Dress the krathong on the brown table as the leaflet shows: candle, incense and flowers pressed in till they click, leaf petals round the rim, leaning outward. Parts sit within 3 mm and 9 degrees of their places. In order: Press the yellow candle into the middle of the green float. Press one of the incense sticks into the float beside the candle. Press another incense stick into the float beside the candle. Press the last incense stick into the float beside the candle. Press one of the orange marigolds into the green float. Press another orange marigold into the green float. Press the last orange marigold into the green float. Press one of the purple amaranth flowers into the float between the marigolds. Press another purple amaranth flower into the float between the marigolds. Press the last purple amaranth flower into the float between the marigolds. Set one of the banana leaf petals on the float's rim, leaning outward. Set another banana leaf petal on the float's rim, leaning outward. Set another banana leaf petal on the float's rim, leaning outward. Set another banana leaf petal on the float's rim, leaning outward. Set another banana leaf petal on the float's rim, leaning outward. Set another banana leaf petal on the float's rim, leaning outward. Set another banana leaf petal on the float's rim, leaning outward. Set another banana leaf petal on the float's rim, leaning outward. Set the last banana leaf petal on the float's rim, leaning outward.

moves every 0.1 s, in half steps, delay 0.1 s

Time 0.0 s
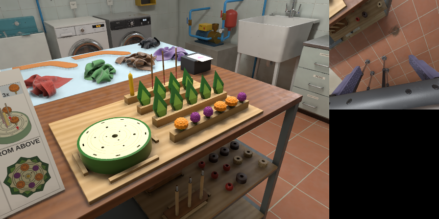C530 R632555393501600500593499536110e682527324

hold
R500494500
R500480500e500482500
R500464500e500464500
R500450500e500452500
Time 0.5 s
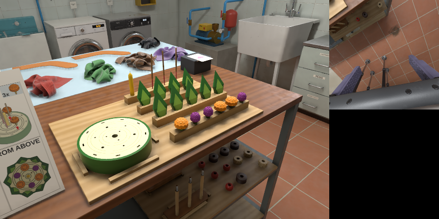C530 R632553393501600500593500536110e682526324

R500448500e499452502
R500452500e500454500
R500466500e501460498
R500482500e501474498
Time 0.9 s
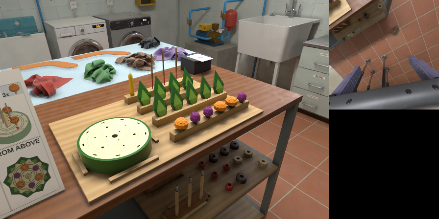C530 R632542393501600500593499536110e682516324

hold
hold
hold
hold
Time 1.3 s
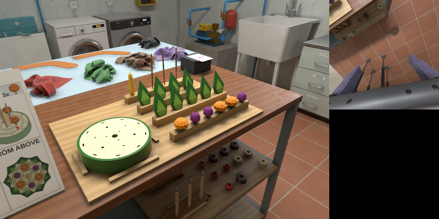C530 R632541393501600500593500536110e682513324

hold
B506500506
B519500518
B535500534
B549501546
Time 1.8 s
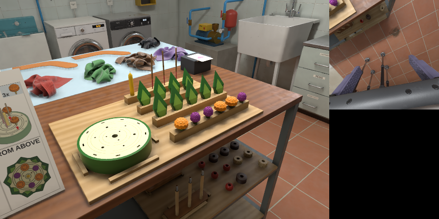C530 R626540397500600500592500539110e679513328

B557502554
B560502557
B557502555
B549501547
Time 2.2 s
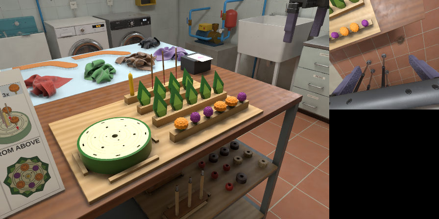C530 R591541418501600500585499553110e656513356

B537501536
B521501521
hold
hold
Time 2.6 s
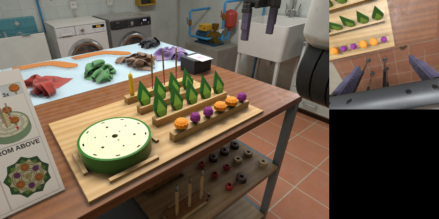C530 R569541427501600500580499560110e637513375

hold
hold
hold
hold
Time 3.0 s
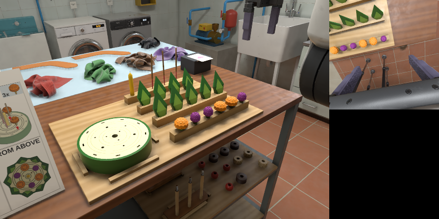C530 R570541426501600500580499560110e637513374

hold
hold
hold
E506502
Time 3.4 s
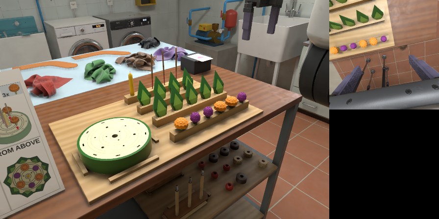C530 R570541427501600500580499560110e637513374

E524509
E544518
E553521
E542517
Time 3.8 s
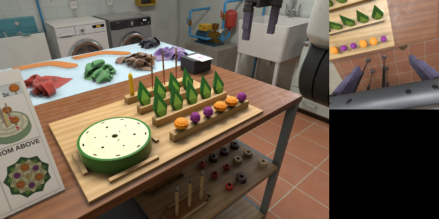C530 R570541427501600500580499560110e637513374

hold
hold
hold
hold
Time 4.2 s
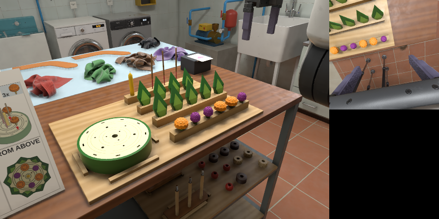C530 R570541427501600500580499560110e637513374

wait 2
R482494495500498500460e494480502
R462488490498496501460e486448500
R433478483498490504460e473424503
R414474476496484505500e463440520
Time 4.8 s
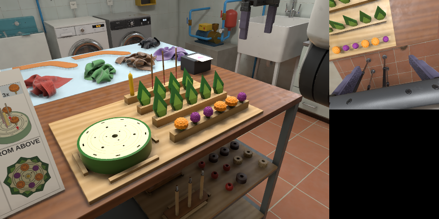C530 R566540426500600500579500561110e636508374

R401470471494480509460e453468541
R395468469492478510460e445482551
R393466471491476508462e437484557
R392466469493476507500e431498563
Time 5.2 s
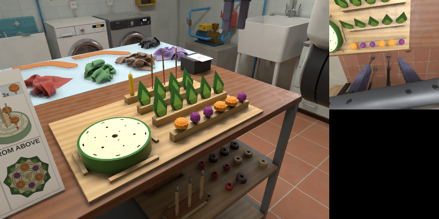C530 R547534420496600495570506571056e626499381

R399468472493478507500e430496557
R410474474494482506500
R431480479495488503500
R454486485497494502500
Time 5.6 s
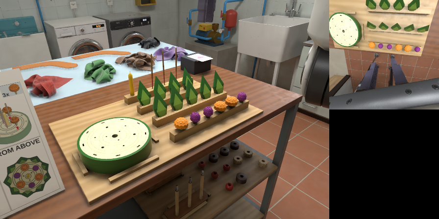C530 R526527414493599490558513580032e612497393

R477492494
hold
hold
hold
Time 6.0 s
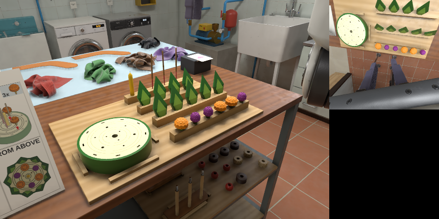C530 R520525412492599488556514582032e607495395

R485512510
R470526523502504499500
R447540540503508498500
R430550554505512497500
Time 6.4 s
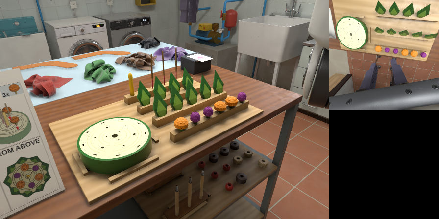C530 R516529415493599489558514581032e604496397

R417556563505514497500e422506535
R414556565505514497500
R412556566508516497500
R410556568508516497500
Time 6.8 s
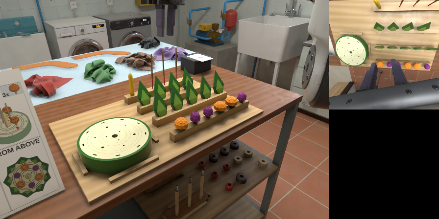C530 R499540428495600492565510575032e589498404

R412558566507516496500
R412560566507518496500
R417564566507518496500
R420568561507516496500
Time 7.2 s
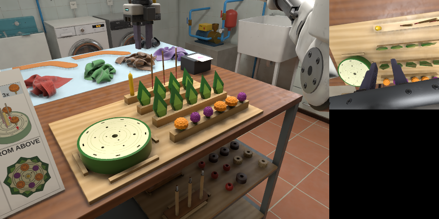C530 R481552442497600497574504567032e568503409

R432578553505514497500
R447582540505512497500
R471572525
R488552511503504501500
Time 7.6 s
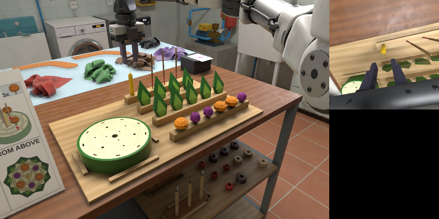C530 R468568451501600499580500560032e550511410

R499528503
R500510500
hold
hold
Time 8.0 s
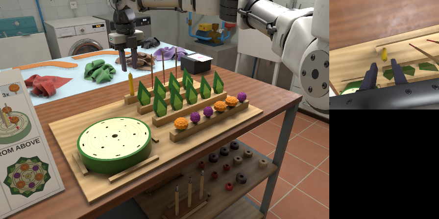C530 R467573452500600500580500560032e548515411

R501510504
R500522507
R501540504
R498552501
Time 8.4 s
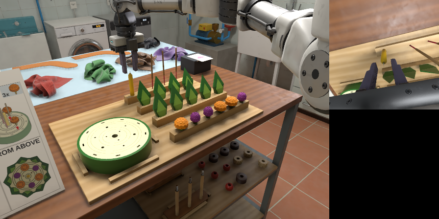C530 R467576453500600500580500560032e548516411

R500552500
R500542500
R500528500
R500518500
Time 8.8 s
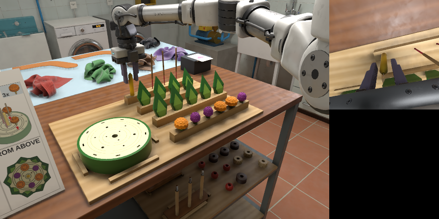C530 R467586452500600500580500560032e548521411

hold
hold
R501500502
hold
hold
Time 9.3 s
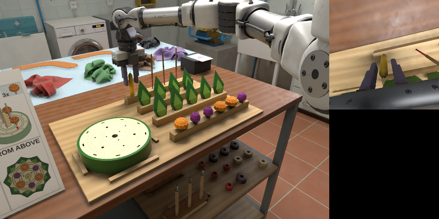C530 R467588452500600500580500560032e548522411

hold
R500500500500500500468
hold
hold
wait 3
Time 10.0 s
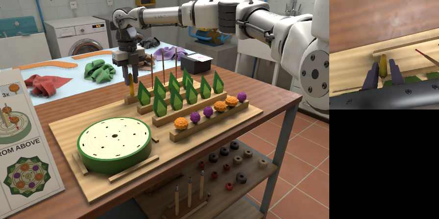C530 R467588453500600500580500560018e548522411

hold
hold
R500488500
R499464498
R500440493
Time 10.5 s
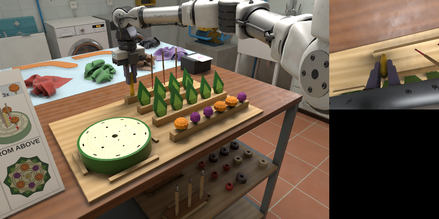C530 R467586453500600500580500560015e548522411

R500426486
R498424461
R497434427
R496448397501500497500
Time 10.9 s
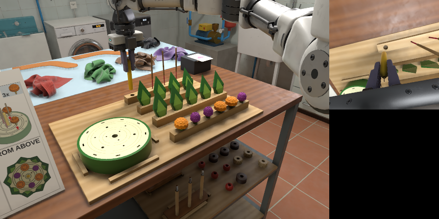C530 R467572447500600500580500559015e550514411

R497460381
R494468374e522462493
R495476371
R495482371
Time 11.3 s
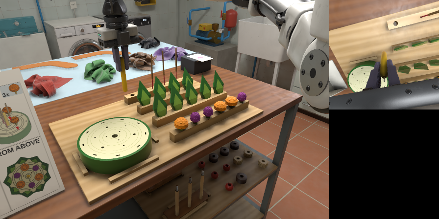C530 R466564423501600501580499559015e555506410

R495486371
R494492369499500498500
R492498370
R493514386
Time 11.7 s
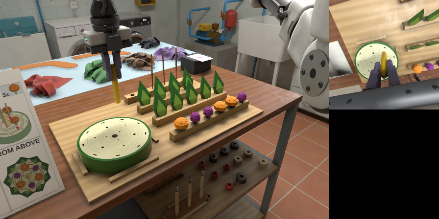C530 R466561396501600502580498559015e555501408

R498534415
R499546448
R499550477
R498540494
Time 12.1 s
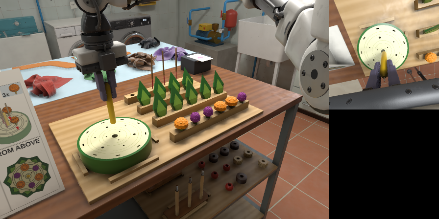C530 R465568380501600501580498559015e550501408

hold
R500504500
hold
hold
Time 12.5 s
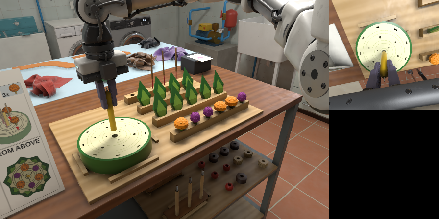C530 R465572380501600501580498559015e550503408

R499508498
R501516497
R501520497
R500518500
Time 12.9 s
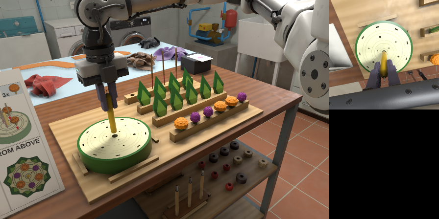C530 R465574380501600501580498560015e549504408

R500518500
R500516500
R500516500
R500518500
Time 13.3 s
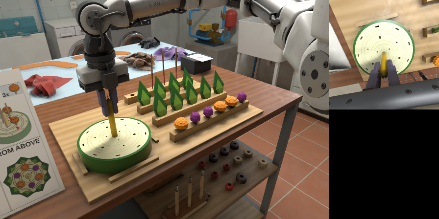C530 R465577379501600501580499560015e549506409

R500522500
R498524501
R498522501
R498518501
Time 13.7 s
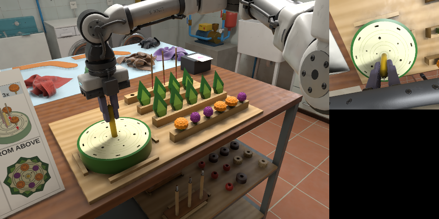C530 R465582379502600501580498560015e548508409

hold
R498510501
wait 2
R498510501502500499514
R498510501502500499509
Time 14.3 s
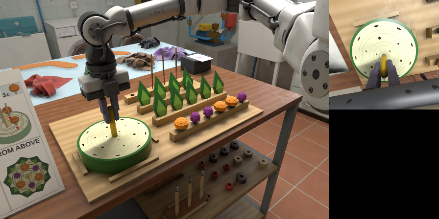C530 R465582379501600501580499560015e548509409

hold
hold
hold
hold
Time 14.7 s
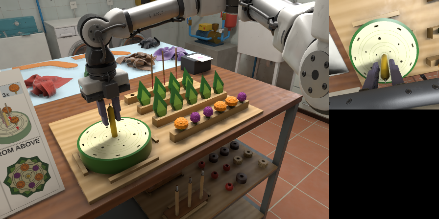C530 R465584379502600501580498560024e548509409

R502486499
R500466500
R500444500
R501424502
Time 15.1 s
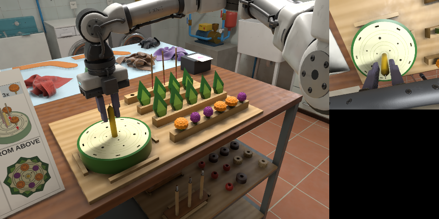C530 R465579379502600501580498560024e548507409

R504418514
R508426538498500501500
R516440566
R525452594e546484500
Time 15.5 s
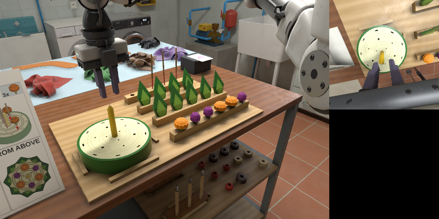C530 R466564385501600501580498560024e552501408

R528462609
R530470617
R530476617
R532480619
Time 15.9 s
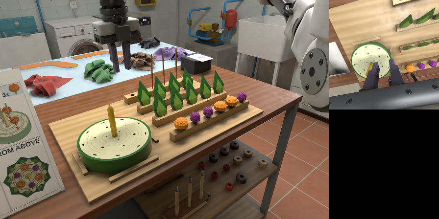C530 R472556407501600500580499559024e561499408

R530482617501500502500
R530484617
R532486619
R532490619
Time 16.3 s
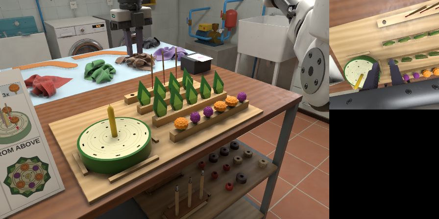C530 R478552432501600500580499560024e565501409

R530496620
R529502618
R526514603501500502500
R521530582
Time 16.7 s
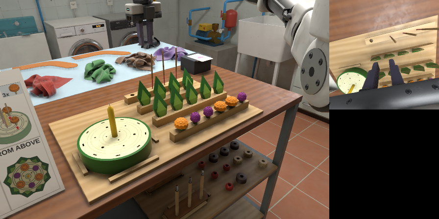C530 R484551456501600500580499560024e562504410

R512540554
R505544525
R499534506
R497518499
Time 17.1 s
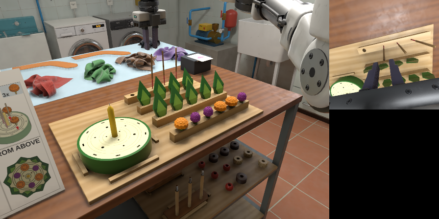C530 R487559466500600500580500560024e558509411

hold
hold
hold
R500516500
R498534501
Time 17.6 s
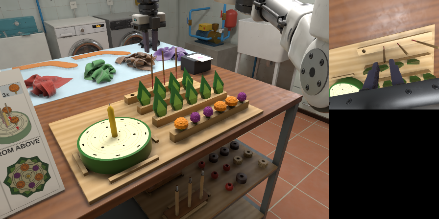C530 R487561466500600501580499560024e558510411

R498550501
R499552498
R500542500
R501526502
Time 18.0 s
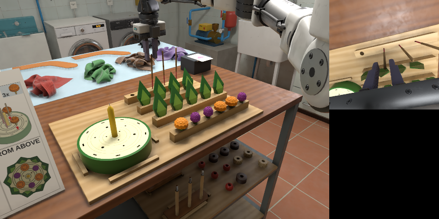C530 R486570466500600500580500560024e559514412

R500512500
hold
R500500500
hold
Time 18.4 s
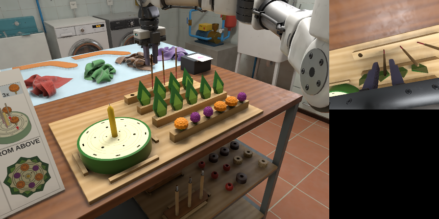C530 R486573466500600501580500560024e560516412

R500500500500500500476
hold
hold
hold
hold
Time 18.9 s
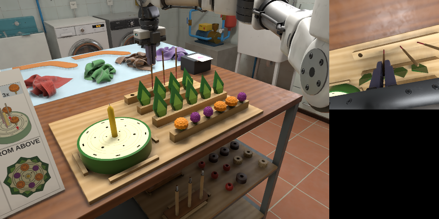C530 R486573466500600501580500560005e560516412

hold
R500496500
R500478500
R499456498
R500436493
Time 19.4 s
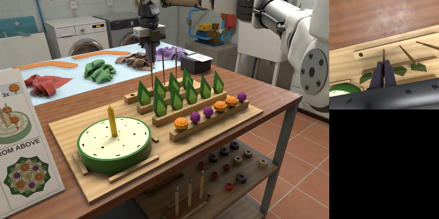C530 R486570466500600501580500560005e559515412

R498424482
R495424450499500498500
R491432419
R493446396
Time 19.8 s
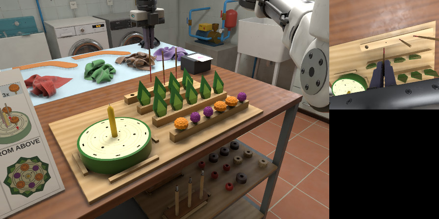C530 R486555459501600501580499560005e560508411

R493458386e542458487
R493468379497500499500
R492474377
R491480376
